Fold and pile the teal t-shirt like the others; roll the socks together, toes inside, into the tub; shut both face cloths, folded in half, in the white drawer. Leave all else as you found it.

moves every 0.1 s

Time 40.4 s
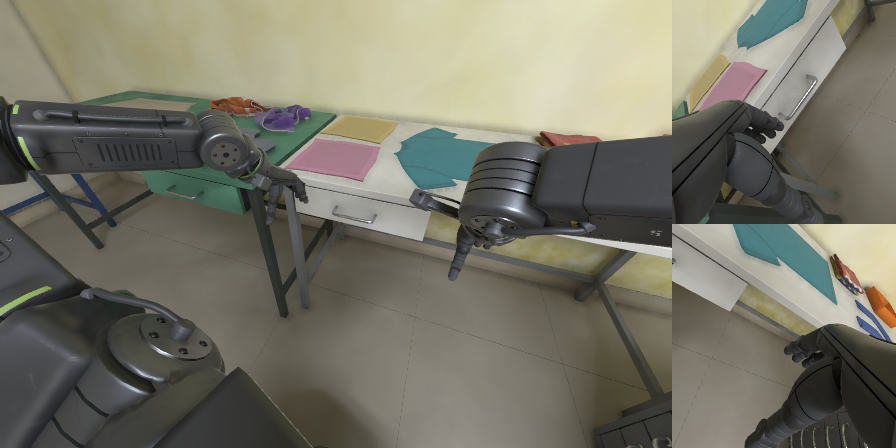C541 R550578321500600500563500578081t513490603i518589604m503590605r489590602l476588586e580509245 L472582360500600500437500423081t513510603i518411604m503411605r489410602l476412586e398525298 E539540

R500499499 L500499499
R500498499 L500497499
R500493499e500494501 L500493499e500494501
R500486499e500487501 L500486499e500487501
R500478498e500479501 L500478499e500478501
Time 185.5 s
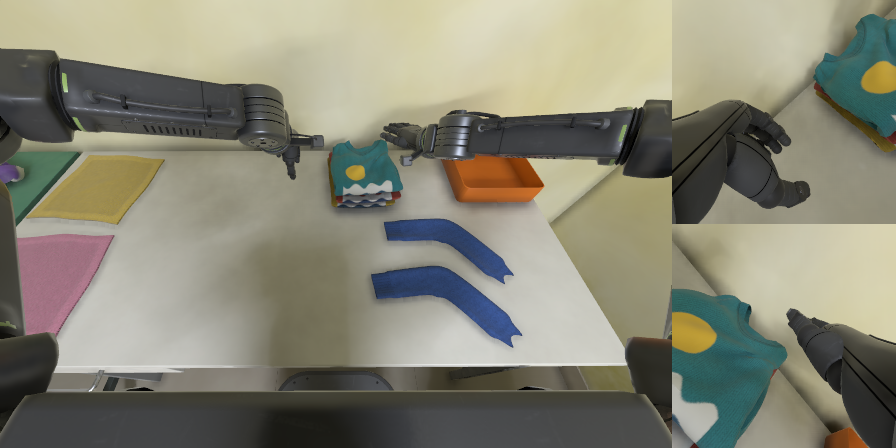C556 R538605373494597523471476593025t546587562i522620582m504629585r485622581l466603572e598539295 L475597357500600500500500400040t513487604i517435605m503434605r490434602l477433592e409530301 E500554

R519494482496494500500e519498483
R512496487
R506498493
hold
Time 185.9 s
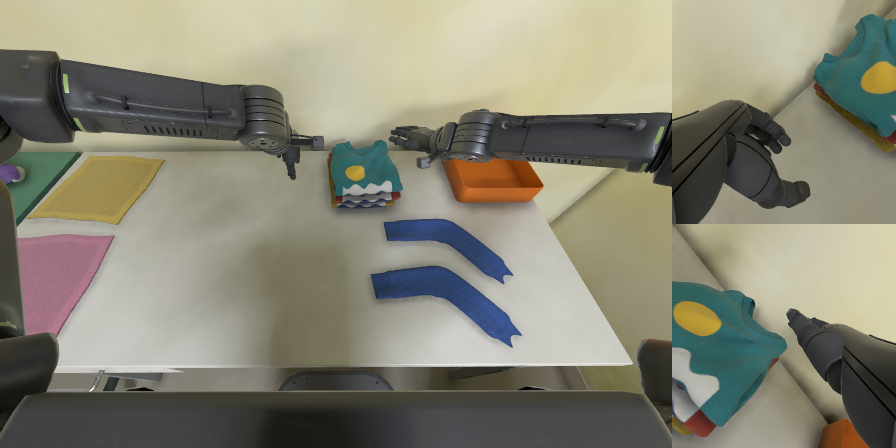C556 R542604369492598520467479592025t546587562i522620582m504629585r485622581l466603571e603539290 L475597357500600500500500400040t513487604i517435605m503434605r490434602l477433592e409530301 E500554

hold
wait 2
Rt503498501i500499501
Rt516484510i499492508m500494505r501498502
Rt518460525i497483515m500485512r502491509l502498503
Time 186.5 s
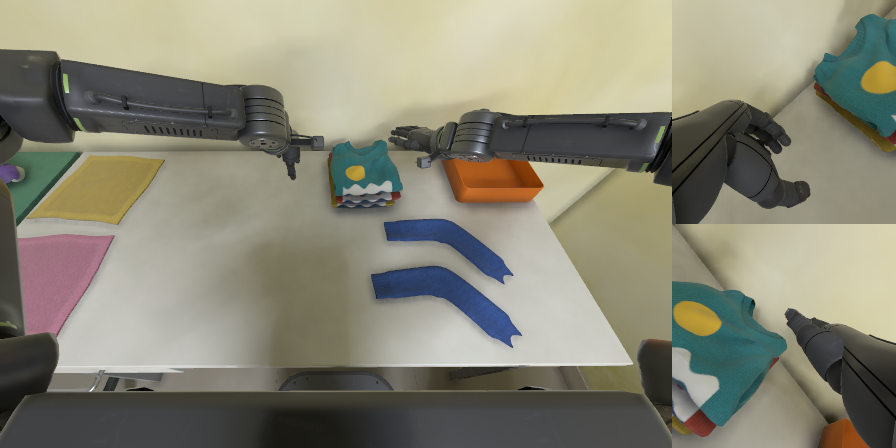C556 R542604369492598519467479592026t550585564i522619584m504628586r485622582l466603571e604539290 L475597357500600500500500400040t513487604i517435605m503434605r490434602l477433592e409530301 E500554

Rt501436538i496475519m500472518r503484514l504495506
Rt465422534i496476515m499473513r503479515l507490510
Rt451437520m499478509r503478512l508489510
Rt459461506m500486503r502484507
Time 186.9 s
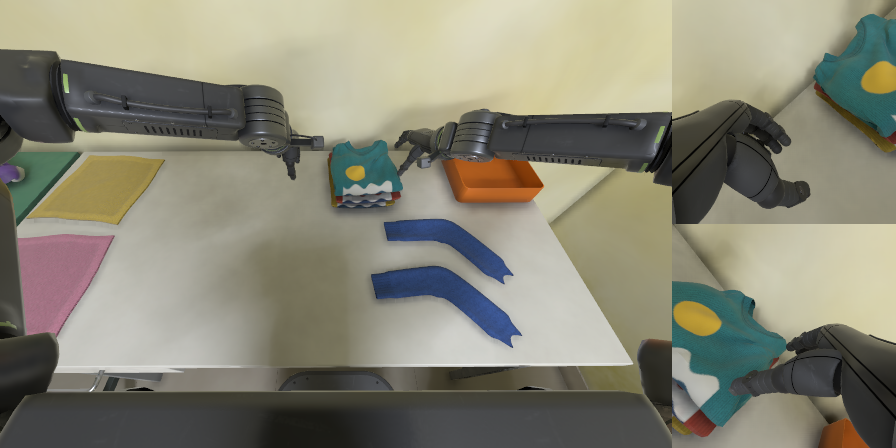C556 R542604369492598519467479592074t535508606i518592603m503598604r489600598l473595581e604539290 L475597357500600500500500400040t513487604i517435605m503434605r490434602l477433592e409530301 E500554

Rt479481497r501490504
Rt491492498l501496503
Rm500498500l501497502
hold
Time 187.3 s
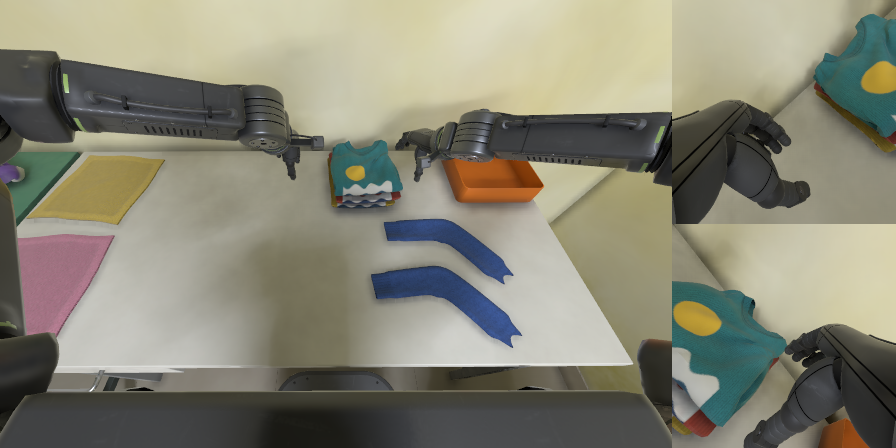C556 R542604369492598519467479592081t513490603i517590604m504590605r490590602l476588585e604539290 L475597357500600500500500400040t513487604i517435605m503434605r490434602l477433592e409530301 E500554

R500500499e498498502 L500500499e502497502
Re498497503 Le503495503
Re498495504 Le503492504
Re498495505 Le503492504
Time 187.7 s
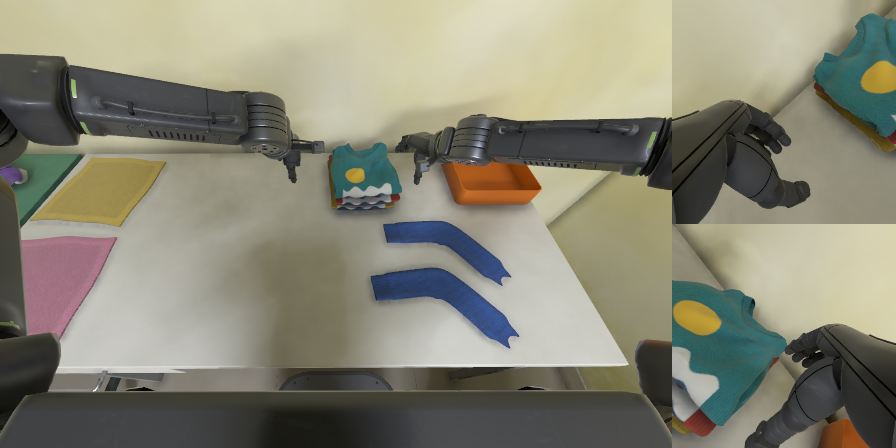C556 R542607369493598519467479592081t512489603i517590604m503590605r490590602l476588586e603541290 L475600357500600500500500400040t513487604i517435605m503434605r490434602l477433592e410532301 E500554

Re498493505 Le503491505
Re497493505 Le503490505
Re497492505 Le503490506
Re497492505 Le504489506
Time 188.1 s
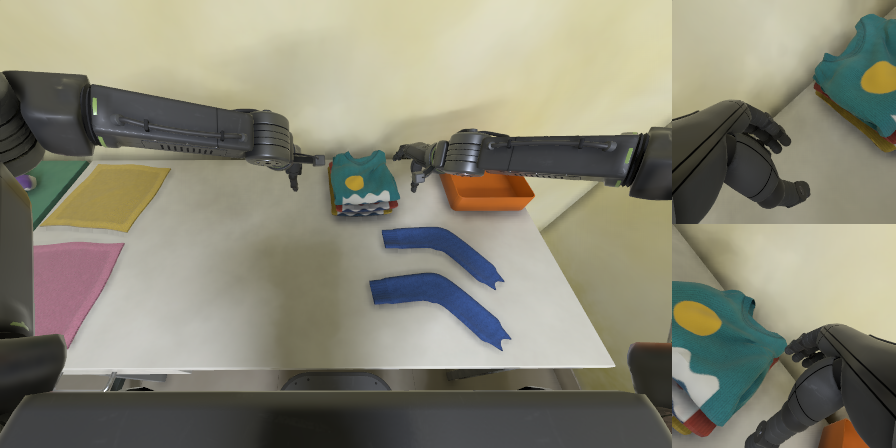C556 R542613369492598519467479592081t512489603i517590604m503590605r490590602l476588586e603545291 L475606357500600500500500400040t513487604i517435605m503434605r490434602l477433592e410535303 E500554

Re496492505 Le504489506
Re496492505 Le504489506
Re496492505 Le505489506
Re495492504 Le505489505
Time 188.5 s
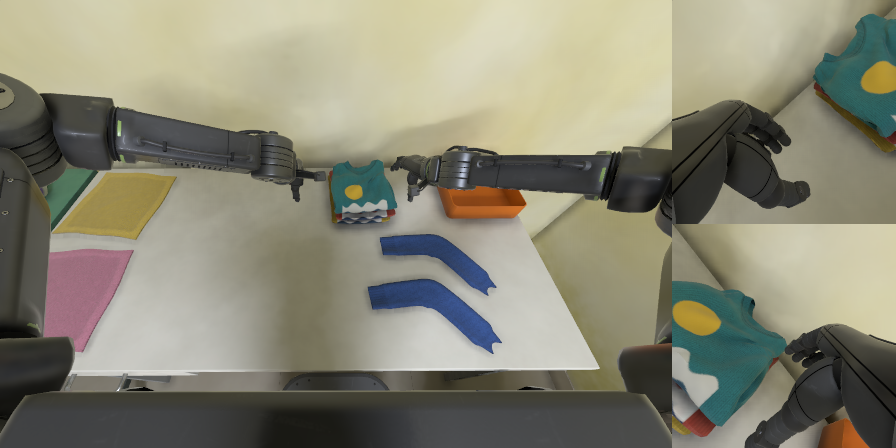C556 R542624369492598519467479592081t512489603i517590604m503590605r490590602l476588586e602552293 L475617357500600500500500400040t513487604i517435605m503434605r490434602l477433592e411541304 E500554

Re495493504 Le505490505
Re496494503 Le504492504
Re496495503 Le503493503
Re497496502 L499499498e502495502
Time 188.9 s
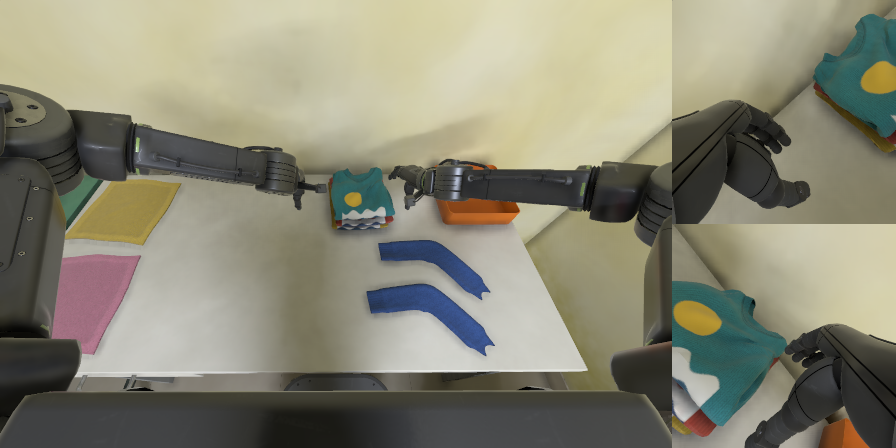C556 R542631369492598519467479592081t512489603i517590604m503590605r490590602l476588586e601557293 L475624357500600500500500400040t513487604i517435605m503434605r490434602l477433592e413545306 E500554

R500498499
Re498498501 Le502498501
hold
hold
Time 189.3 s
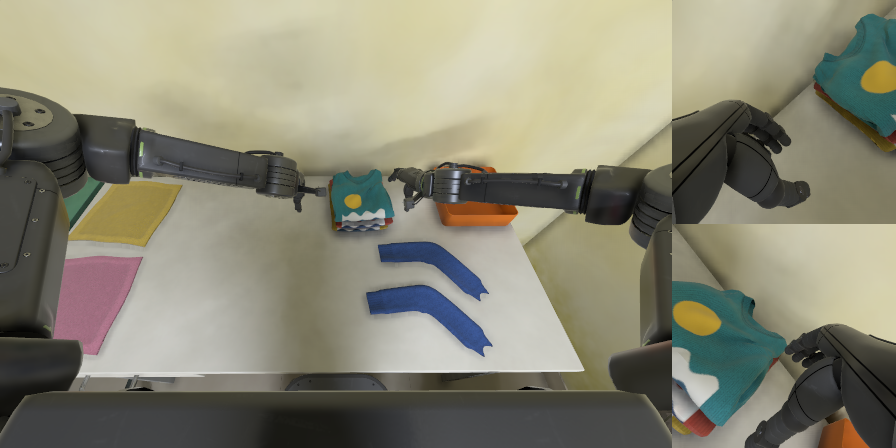C556 R542633369492598519467479592081t512489603i517590604m503590605r490590602l476588586e601558293 L475626357500600500500500400040t513487604i517435605m503434605r490434602l477433592e413546306 E500554

hold
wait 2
R504498494500499499500t500509501i500490501m500495500r500495500l500497502 L506499497500501500500t500505500i500495500m500495500r500495500l500495500
R509498489499498499500t500515501i500484501m500489500r500489500l500493504 L513499496t500510500i500490500m500491500r500490500l500493500
R514497484499497499500t500515501i500484501m500488500r500488500l500492504 L521499494500502500500t500509500r500491500
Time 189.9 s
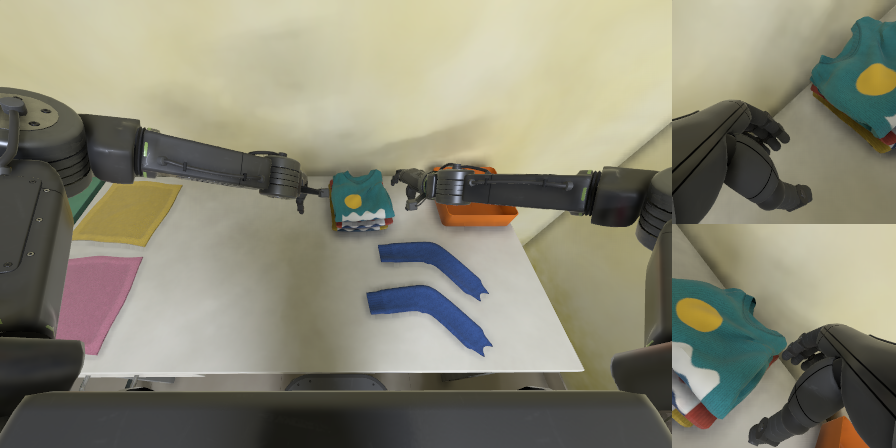C556 R543632368493598519466480592073t513497604i517581605m504585605r490585602l476585587e602558292 L477626356500600500499500400048t513491604i517430605m503430605r490430602l477428592e414546306 E500554

R517497482498497499500t500512500i500487500m500488500r500488500l501492504 L525499492500502500500
R519497479498497499500t500512500i500488500m500488500r500488500l501490503 L528499491500502500500l500499500
R521496478497496499500t500506500i500494500m500488500r500488500l500491502 L530499491500502500500l500498500
R522497476497496498500t500506500i500495500m500490500r500490500l500493501 L532500490500503500500l500498499e524502508
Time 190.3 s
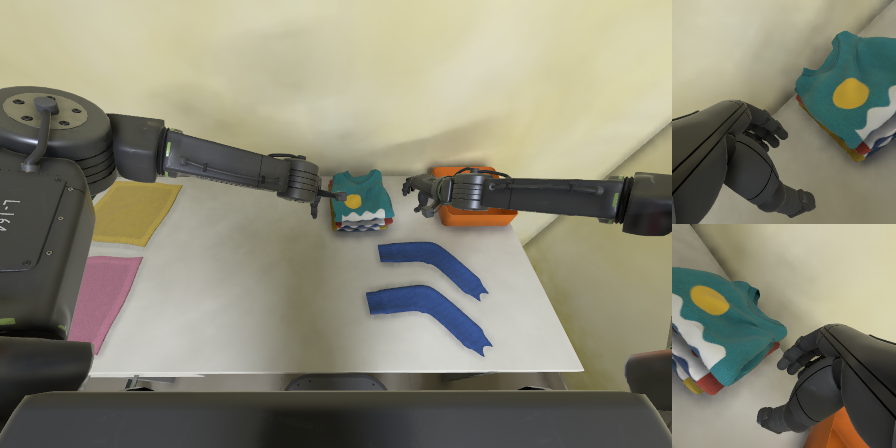C556 R549632362493598517462482591044t512511605i517566605m504570605r490570602l477573592e607555287 L485625354500600500497500400059t513496604i517425605m503425605r489425602l477424592e420547309 E500554

R523497475497495498500t500504500m500495500r500495500l500495500 L534501490500503500500e526501508
R525498473497495498500m500497500r500497500l500496500e518493477 L535501489500503500500e529503508
R525498472497495499500t500503500i500498500l500495500e519496475 L537502489500503500500e529504507
R526500471496495499500t501511498i500493499m500496499l500497500e521502471 L538503489500503500500e532507507
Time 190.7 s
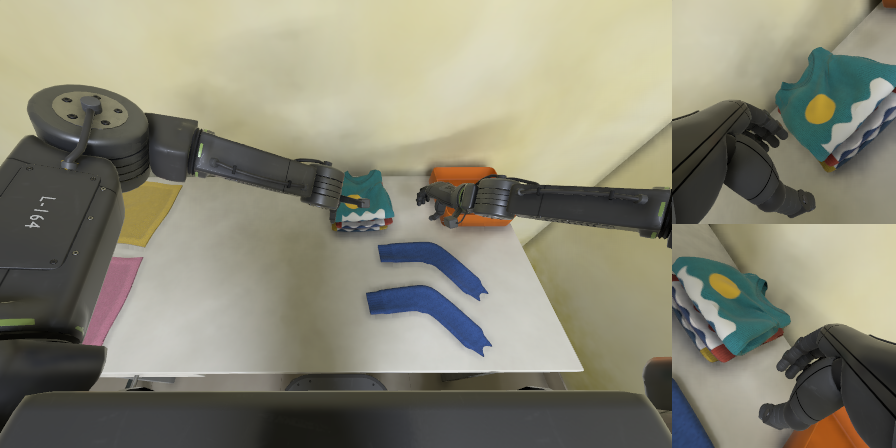C556 R559631353494599513456486589036t513515605i517563605m504564605r490564602l477566592e613552279 L498626351500600500493500400059t513496604i517425605m503425605r489425602l477426592e429548311 E500554

R525501470496495498500t500502500i500499500m500499500e517503470 L538504489500504500500e531508505
R526502470496494498500t500499500e517503469 L538506489e531508504
R525504469497494498500e516504469 L538508489500504499500e532511504
R524506469497494498500e514505469 L537509489500503499500e533512502
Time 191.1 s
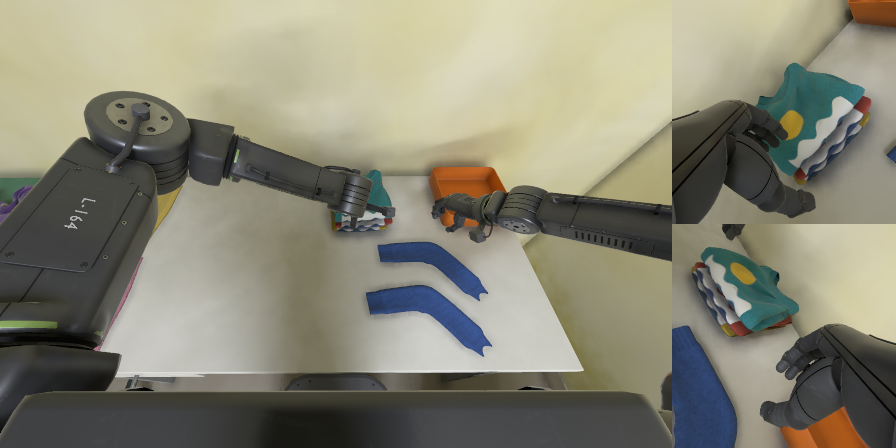C556 R567632343496600509451490586033t513517604i517562605m504563605r490564602l477566592e620554269 L511629347500600500489499401059t513496604i517425605m503425605r489425602l477426592e439550313 E500554

R523509468497495498500e512507469 L537511488500504499500e533513501
R523511469497495498500t500499500e511508469 L536513489500504500500
R522513469497496498500e509505473 L535516489
R521514470497496498500e507505475 L533518490500503500500e527527496
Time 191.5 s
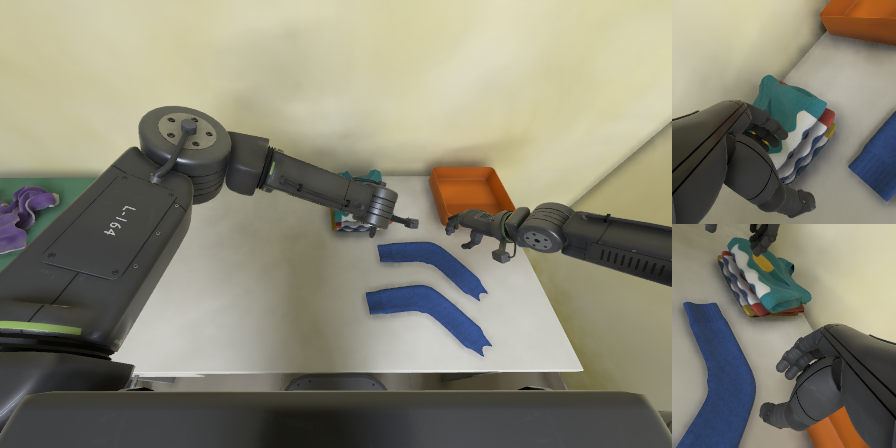C556 R575636333497600505446494584034t512516604i517562605m504563605r490564602l477566592e623556258 L523634344499600499486499401059t513496604i517425605m503425605r489425602l477426592e450555313 E500554

R520516470498496498500e507504477 L531519490501503499500e521537494
R518517471498496499500e506504479 L529520491501503499500e518541492
R517517472498496499500 L527521491501503499500e520539491
R516517473498497499500 L526521492e521536489
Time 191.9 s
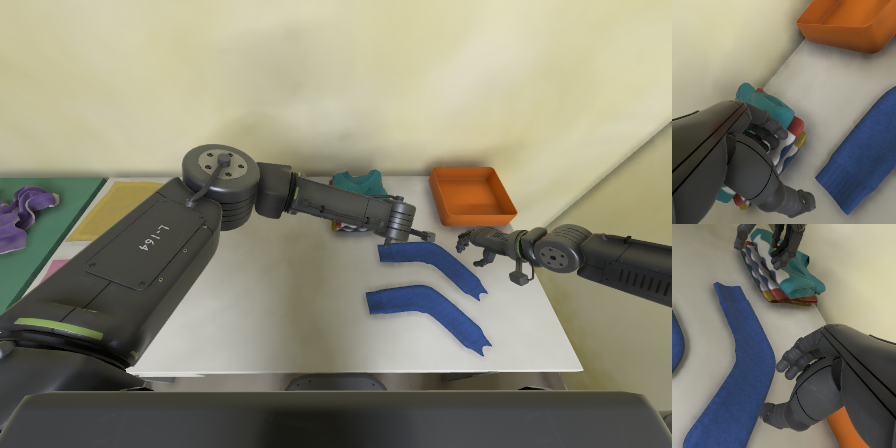C556 R581642324498600503442497582034t512516604i517562605m504563605r490564602l477566592e625557250 L533640342500600500482499402059t513496604i517425605m503425605r489425602l477426592e457566311 E500554

R515517475498497498500 L524521492500502499500e520534488
R513517477 L522520493500502500500e518533486
R512516478498498499500 L520518493500502500500e517531485
R510514480498498499500 L518516494501502500500e517528485
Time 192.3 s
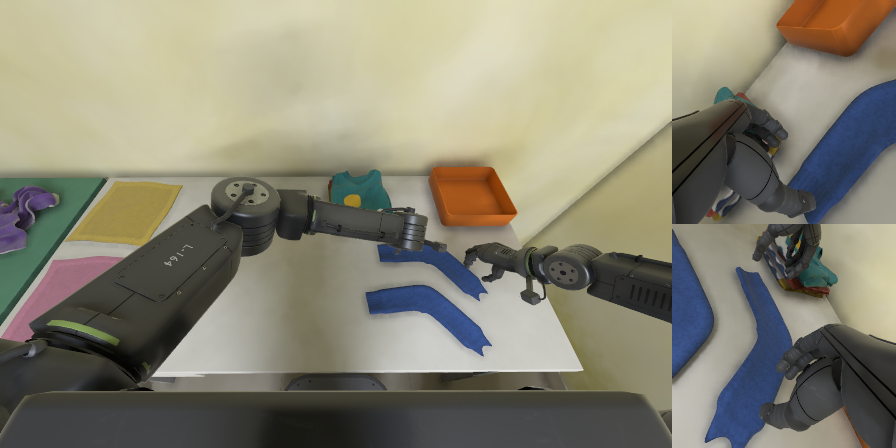C556 R586647317500600502440499580034t512516604i517562605m504563605r490564602l477566592e626558246 L540646340500600499480499402059t513496604i517425605m503425605r489425602l477426592e463577307 E500554

R509512483499498499500 L515514494e515524486
R506507488499498499500 L509510496e508518489
L504505497500501499500
hold
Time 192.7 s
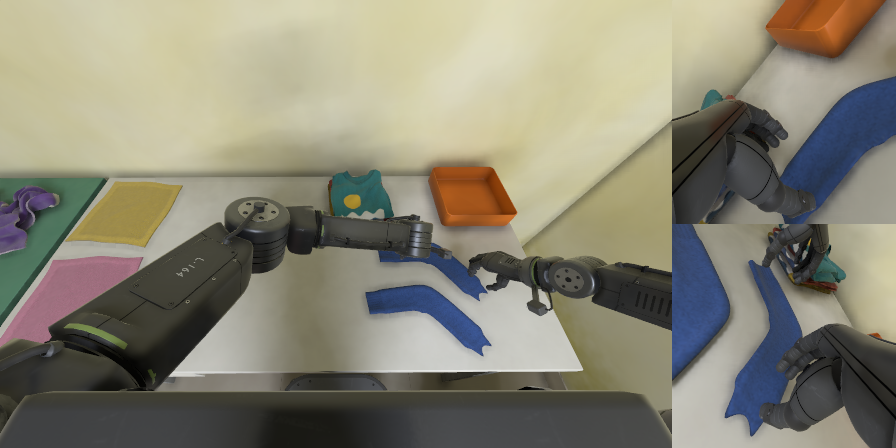C556 R588650313500600500439500579034t512516604i517562605m504563605r490564602l477566592e626558244 L544650339500600499479499402059t513496604i517425605m503425605r489425602l477426592e466584303 E500554

hold
hold
hold
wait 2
R497499499
